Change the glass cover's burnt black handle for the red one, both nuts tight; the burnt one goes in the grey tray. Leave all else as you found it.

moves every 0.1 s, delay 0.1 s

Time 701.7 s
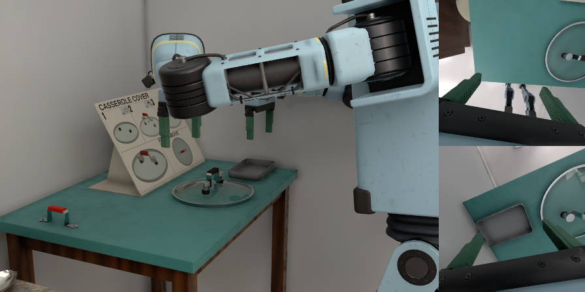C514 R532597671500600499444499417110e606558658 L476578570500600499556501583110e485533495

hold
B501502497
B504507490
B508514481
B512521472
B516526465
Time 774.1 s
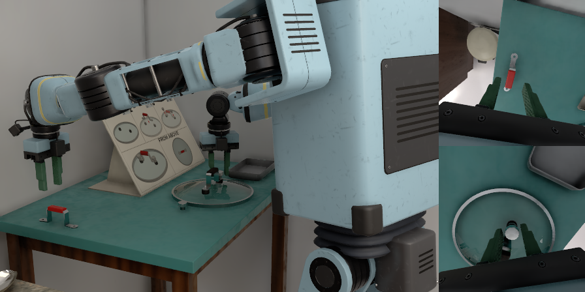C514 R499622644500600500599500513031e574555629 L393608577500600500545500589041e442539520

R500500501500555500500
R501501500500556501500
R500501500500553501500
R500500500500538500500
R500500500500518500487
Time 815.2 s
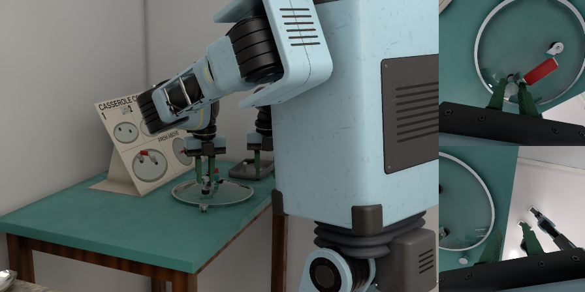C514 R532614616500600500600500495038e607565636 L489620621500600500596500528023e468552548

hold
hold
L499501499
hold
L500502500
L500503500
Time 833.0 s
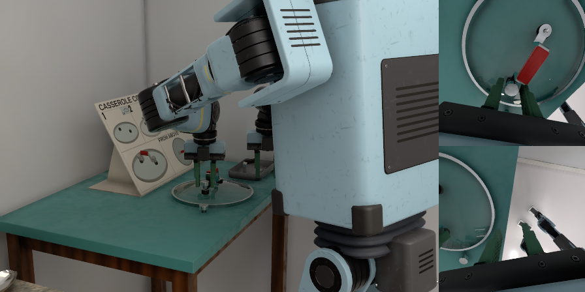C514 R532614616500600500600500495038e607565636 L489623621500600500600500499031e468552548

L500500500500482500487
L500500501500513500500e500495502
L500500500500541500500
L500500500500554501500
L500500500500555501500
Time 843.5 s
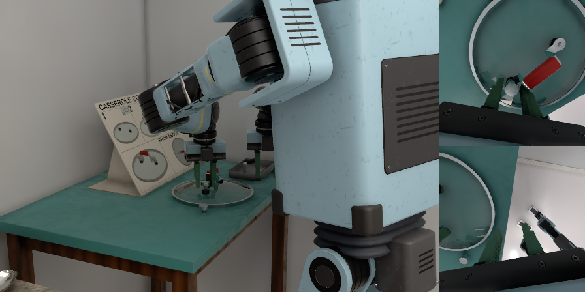C514 R532614616500600500600500495038e607565636 L489623621500600500597500522031e468552548

L500500500500541500500
L500500500500554500500
L500500500501556501500e496491502
L499500500501555501492
L499500500500552500500
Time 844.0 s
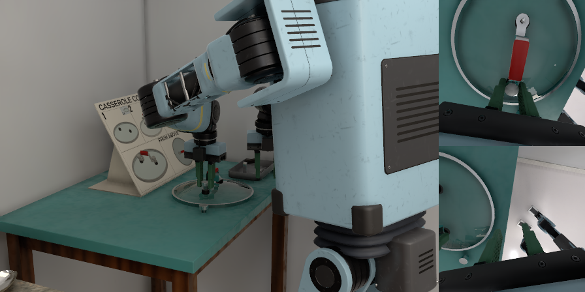C514 R532614616500600500600500495038e607565636 L489623621500600500584500445023e468550549

L499500500500538501500
L500500500500519501510
L500500500500487500508
L500500500500459500500
L500500500500447500500e501504498
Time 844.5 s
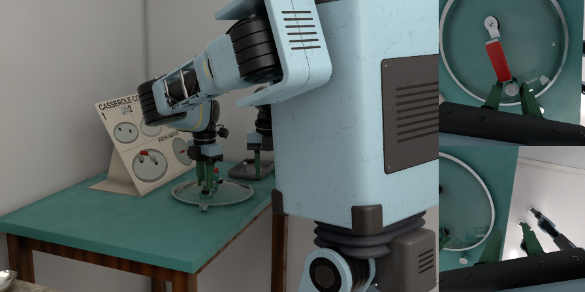C514 R532614616500600500600500495038e607565636 L489623621500600500567500426031e467549549

L500500500500445500500
L500500500500444499500
L500501499500447499500e502506498
L500500500500462500500
L500499501500482500487
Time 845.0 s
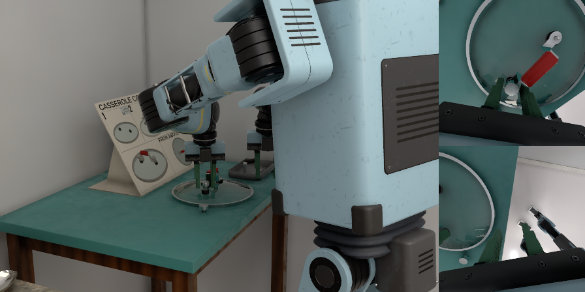C514 R532614616500600500600500495038e607565636 L489623621500600500599500515031e468552548

L500501500500513500500
L500500500500541500500
L500500500500554500500
L500500500500556501500e496492503
L500500500500555501492
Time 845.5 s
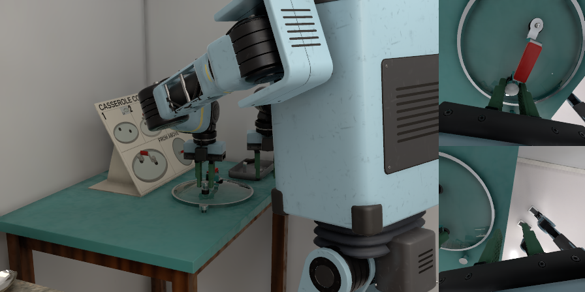C514 R532614616500600500600500495038e607565636 L489623621500600500593500464023e468551548

L500500500500552501500
L500500500500539500500
L500500500500523500500
L500500500501510500500
hold
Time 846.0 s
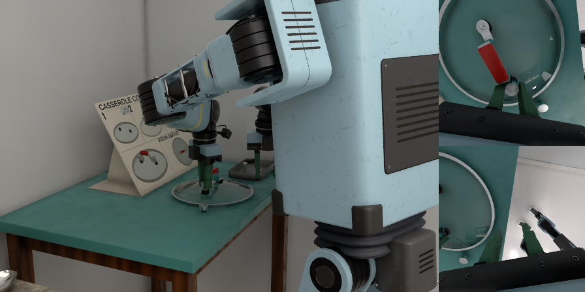C514 R532614616500600500600500495038e607565636 L489623621501600500548499412023e467548550

hold
L499500500500477500510e501499500
L499500500500454500508
L500500500500445500500
L501502499499444499500
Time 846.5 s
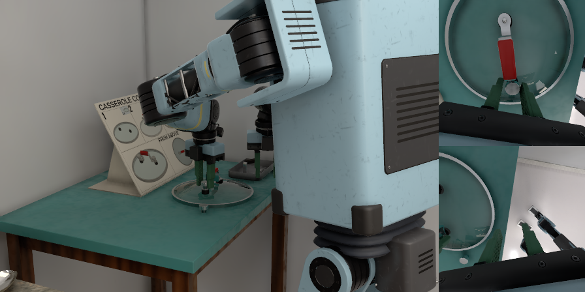C514 R532614616500600500600500495038e607564636 L489623621500600500580500440031e467549549

L500500500500445500500e501505499
L500500500500448500500
L499500501500461500500
L500500500500481499487
L500500500500514500500
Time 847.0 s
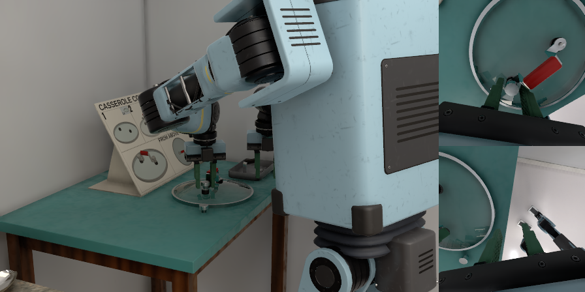C514 R532614616500600500600500495038e607565636 L489623621500600500597500523029e469552548

L500500500500541501500
L500500500500553501500
L500500500500556500492e497491503
L500500500500556501500
L500500500500553501500
